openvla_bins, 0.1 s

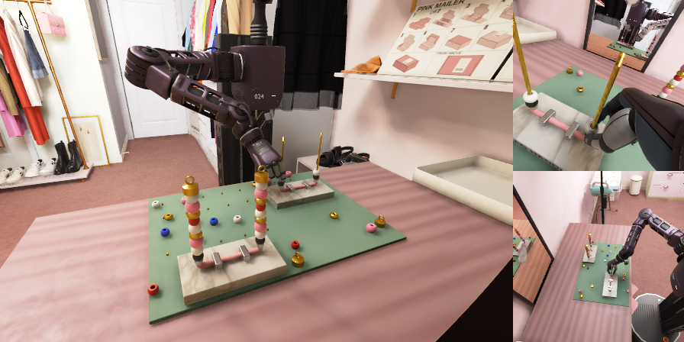R 65 16 676, 38 76 52, 40 37 -84, 8, tips 13 24 105, 13 53 106, 6 37 56, -8 35 50, -18 34 46. Base. Camera 370, 1 -91 -41

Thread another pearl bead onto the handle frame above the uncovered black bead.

128 128 128 128 128 128 0 128 128 128 128 128 128 128 128 128 128 128 128 128 128 128 128 128 128
